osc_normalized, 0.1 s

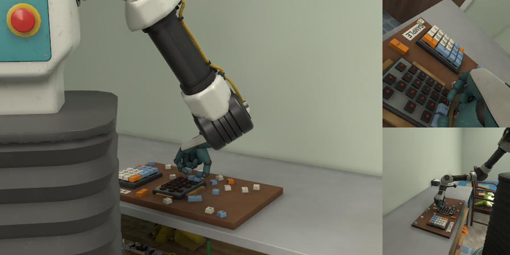R 437 -350 44, 4 4 -100, 65 75 6, 14, tips 17 27 105, 17 68 108, 7 44 74, -9 40 66, -21 39 60. Base. Camera -856 -181 485, 97 -12 -22, -13 -99 -1

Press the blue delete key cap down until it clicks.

[-0.013, -0.013, 0.023, -0.003, 0.002, 0.021, 0.69, -0.002, -0.003, 0.006, 0.000, 0.000, 0.000, 0.000, 0.000, 0.000, 0.000, 0.000, 0.000, 0.000, 0.000, 0.000, 0.000, 0.000, 0.000]
